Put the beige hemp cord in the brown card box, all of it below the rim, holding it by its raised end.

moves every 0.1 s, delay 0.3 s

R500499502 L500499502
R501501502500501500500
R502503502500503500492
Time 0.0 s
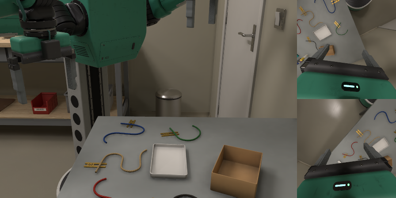C521 R444556395500600500566500575110e360518431 L539527462500600500566500575110e570485551

R504508503500507500500
R507514505500511500487
R510520506499514500500
R512524506499517500492
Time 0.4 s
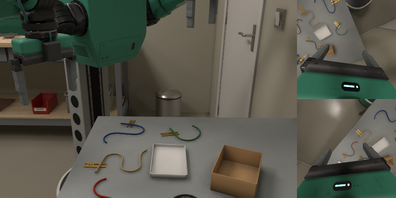C521 R445557395500600501569500573102e360518431 L539526462500600500566500575110e570485551

R513525506500518500500
R513525506500518500491
R512525506500518499500
R512525506500518499492
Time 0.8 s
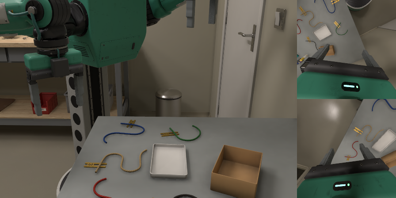C521 R449567397499600500583501556085e362518430 L539526462500600500566500575110e570485551

R513525507500518500500
R513525507499518500491
R513525506499519500500
R512526506500519499492e513503493
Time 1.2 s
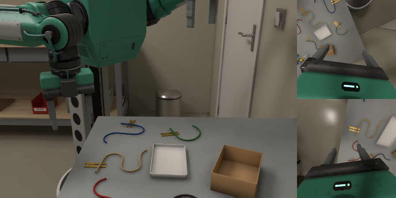C521 R455578399500600501595500531068e366517428 L539526462500600500566500575110e570485551

R512525506500518499500e513506493
R512524506500517499495
R511521505499515500500
R509518505499513500500
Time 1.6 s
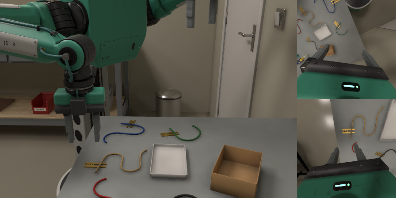C521 R460590401500600500600500504051e371517425 L539527462500600500566500575110e570485551

R506513504500510500500
R504507503500506499500
R502502502500503499500
R501500502500501500497
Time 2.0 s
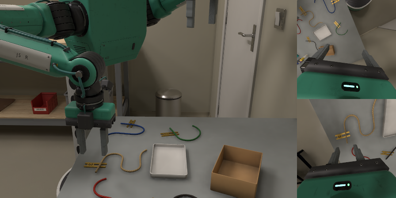C521 R465599403499600500598501482046e377518422 L539526462500600500566500575110e570485551

R500499502500500500497
hold
hold
hold
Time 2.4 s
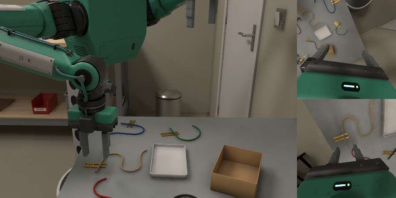C521 R466601403500600500598500478043e378519422 L539526462500600500566500575110e570485551

hold
hold
R500498502
hold
R500498502
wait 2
R499502501500500500497
R499505501500499500500
R499510502499498500500
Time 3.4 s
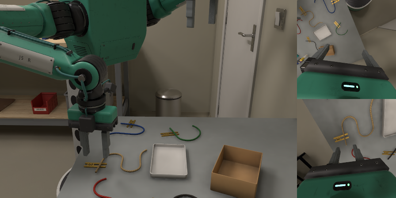C521 R466600404500600500598500478043e378519422 L539526462500600500566500575110e570485551

R499514502499498500487
R499516501500498500500
R499516501
R499513501500499500500
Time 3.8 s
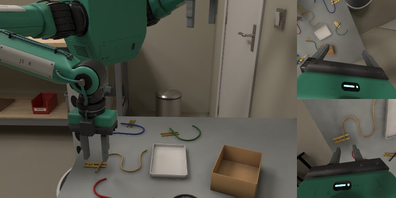C521 R465604404500600500598500480029e378519422 L539526462500600500566500575110e570485551

R499510501499499500497
R500506501
R500503501
R500501501
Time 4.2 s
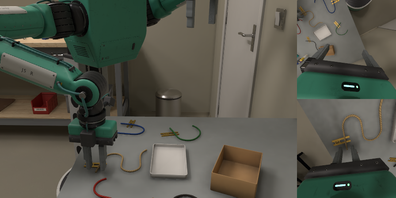C521 R465611404500600500598500482024e380521421 L539527462500600500566500575110e570485551

hold
hold
R500499502500500500476
hold
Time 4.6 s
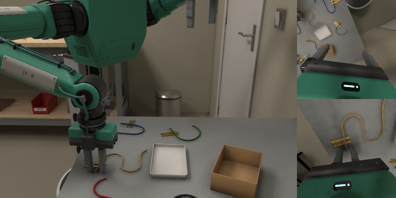C521 R465612404500600499598500482024e380521421 L539526462500600500566500575110e570485551

hold
R500498501
hold
hold
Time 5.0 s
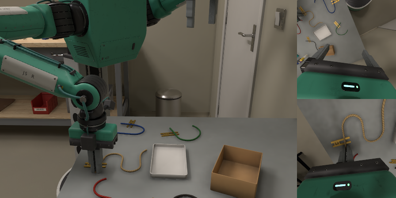C521 R465613404500600500598500482003e380521421 L539526462500600500566500575110e570485551

hold
R499493501
R500486501
R501475501
R503464501
R509456501
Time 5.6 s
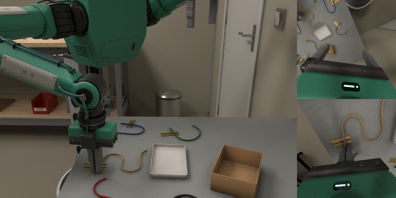C521 R465611404500600500598500482003e380521421 L539527462500600500566500575110e570485551

R515451500
R518450500e515484496
R520450499500501500500e516482496
R520450499e518482496
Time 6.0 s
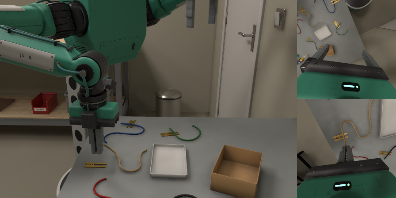C521 R467595403500600499598500482003e378519422 L539526462500600500566500575110e570485551

R520451500e520483496
R522451499e523482496
R524452498500501500500e525479497
R528455497
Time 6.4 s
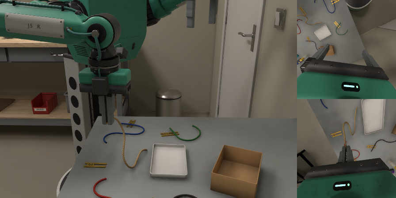C521 R476574402500600500598500482003e384512420 L539526462500600500566500575110e570484551

R533459495499501499500
R538464493499501498500
R541469491498501498500
R545476490498501498500
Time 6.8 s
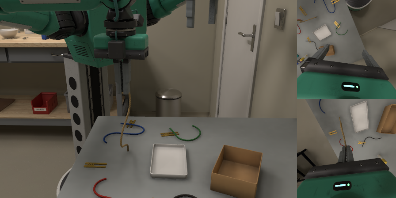C521 R487555401500600500598500481003e394504419 L539526462500600500566500575110e570484551

R548481488497502497500e549487502
R549486487497502497500e550490504
R550489486497502497500e552493506
R550492486497502497500e553497508
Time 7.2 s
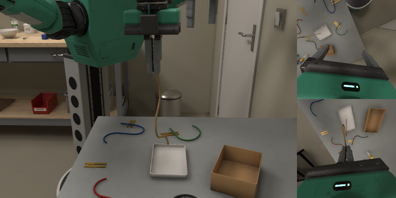C521 R505543396503600498598497479003e411497418 L539526462500600500566500575110e570484551

R550493486497502497500e554499511
R547494487497502497500
R544494488497502497500
R539495489497501497500
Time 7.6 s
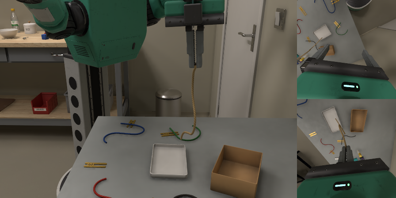C521 R527539389506600495597493476003e432493421 L539526462500600500566500575110e570484551

R533495491497501497500
R526496493
R520496495498501499500
R513498497498501499500
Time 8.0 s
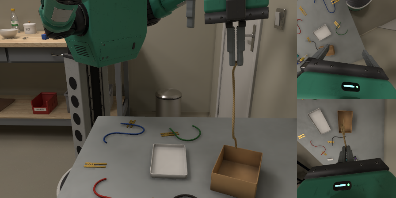C521 R545537383510599492596489474003e453494426 L539527462500600500566500575110e570484551

R507498499
R502498500
hold
R499499502
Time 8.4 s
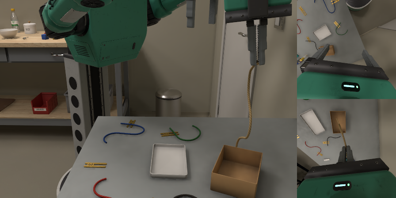C521 R553536381511599489595487473003e465496432 L539527462500600500566500575110e570484551

hold
hold
hold
hold
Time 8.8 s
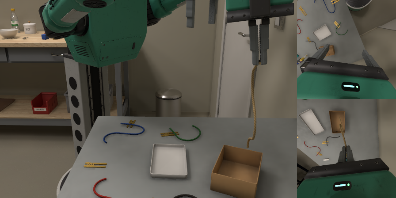C521 R553536380511599489595486473003e467496433 L539526462500600500566500575110e570484551

hold
hold
hold
hold
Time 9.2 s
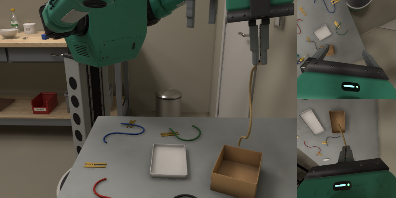C521 R553536380511599489595486473003e467496433 L539526462500600500566500575110e570484551

hold
hold
hold
hold
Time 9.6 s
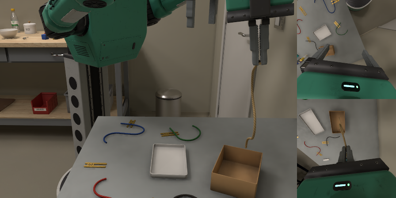C521 R553536380511599489595486473003e467496433 L539526462500600500566500575110e570484551

hold
hold
hold
hold
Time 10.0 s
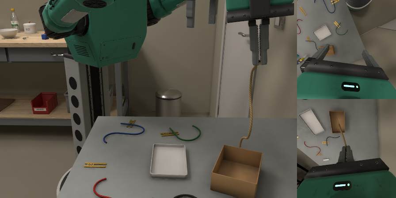C521 R553536380511599489595486473003e467496433 L539526462500600500566500575110e570484551

hold
hold
hold
hold
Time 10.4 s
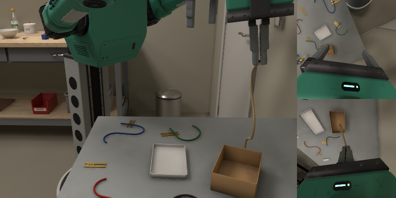C521 R553536380511599489595486473003e467496433 L539526462500600500566500575110e570484551

hold
hold
hold
hold
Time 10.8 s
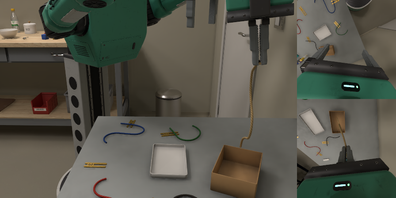C521 R553536380511599489595486473003e467496433 L539526462500600500566500575110e570484551

hold
hold
hold
hold
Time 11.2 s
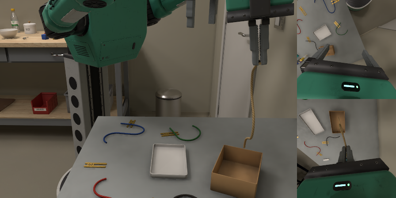C521 R553536380511599489595486473003e467496433 L539526462500600500566500575110e570484551

hold
hold
hold
hold
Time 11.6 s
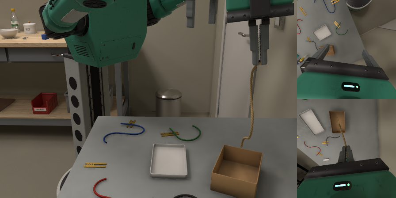C521 R553536380511599489595486473003e467496433 L539526462500600500566500575110e570484551

hold
hold
hold
R499504503
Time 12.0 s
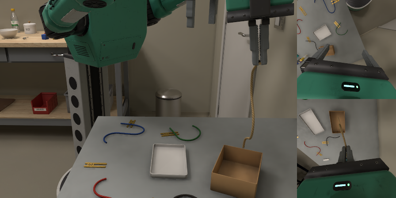C521 R553536380511599489595486473003e467496433 L539526462500600500566500575110e570484551

R499511503
R499523502501500501500
R498533502502500502500e507515499
R498541503502500503500
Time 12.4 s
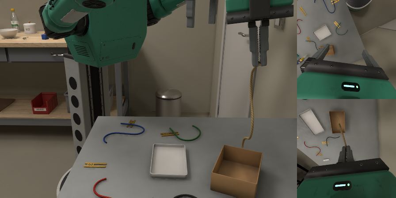C521 R553538381511599489595486473003e466497432 L539526462500600500566500575110e570484551

R497545504502500502500
R496548505503500502500
R494548505503500502500
R493547507502500503500e501522497
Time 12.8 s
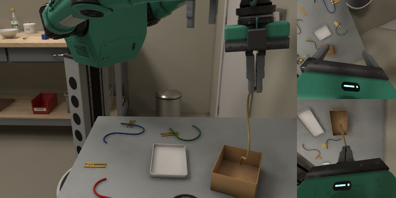C521 R553553381508599492596490473003e466502431 L539527462500600500566500575110e570485551

R493548507502500503500e503521499
R493547507503499503500
R493547507503500502500
R493545506502500502500
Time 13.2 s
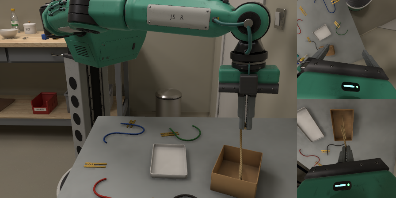C521 R550574383504600496596495472003e464511427 L539526462500600500566500575110e570484551

R494542506
R495536505
R495530504500500500500
R496524503e507513503
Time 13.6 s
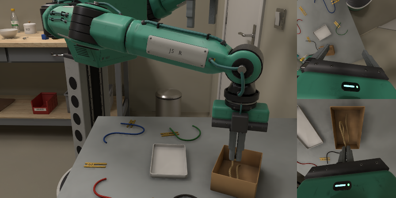C521 R548594385501600500596499473003e464521426 L539527462500600500566500575110e570484551

R497519503e508510504
R499511503500500500500e507509504
R499506502
hold
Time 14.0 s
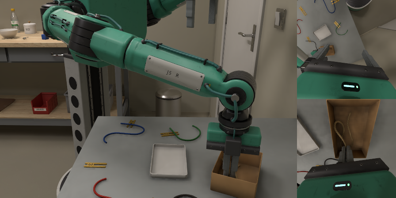C521 R546607386501600500596499473003e464528426 L539526462500600500566500575110e570484551

R499498501
hold
hold
R499499502500500500513
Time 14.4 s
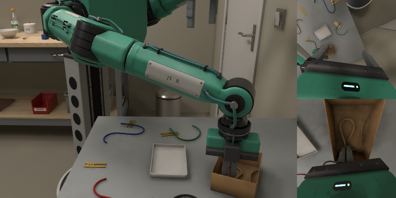C521 R546610386500600500596500473003e465530426 L539526462500600500566500575110e570484551

hold
hold
hold
R500497501
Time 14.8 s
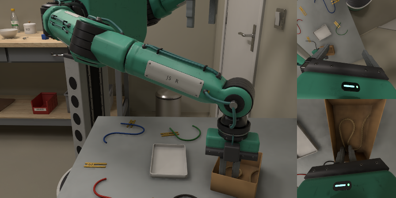C521 R546610386501600500596500473016e464530426 L539526462500600500566500575110e570484551

R500493501
R500486502
R499474502
R499463502500500500527
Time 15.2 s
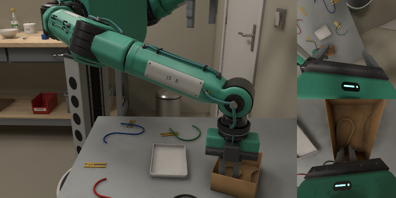C521 R546610386501600500596500473016e464530426 L539526462500600500566500575110e570484551

R499455502
R499451502500500500535e501477501
R499456502
R499464502
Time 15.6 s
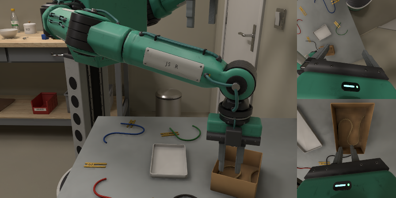C521 R546598386501600500596499473035e462525425 L539526462500600500566500575110e570484551

R499476502
R500485502
R500492502
hold
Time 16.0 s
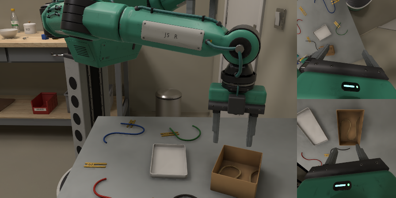C521 R546581386501600500596499473060e460516425 L539526462500600500566500575110e570484551

hold
hold
hold
hold
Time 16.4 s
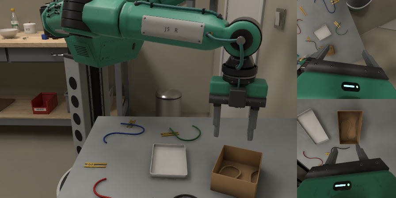C521 R546579386501600500596499473060e460514425 L539526462500600500566500575110e570484551

hold
hold
hold
hold
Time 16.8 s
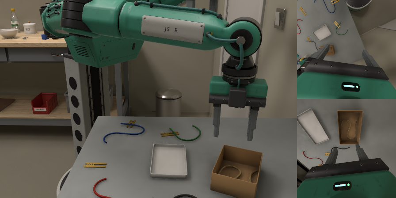C521 R546579386501600500596499473060e460514425 L539526462500600500566500575110e570484551

hold
hold
hold
hold
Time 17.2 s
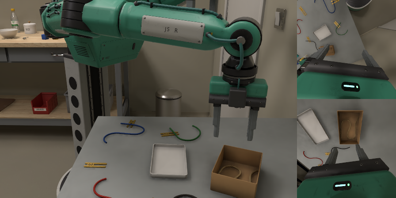C521 R546579386501600500596499473060e460514425 L539526462500600500566500575110e570484551

done
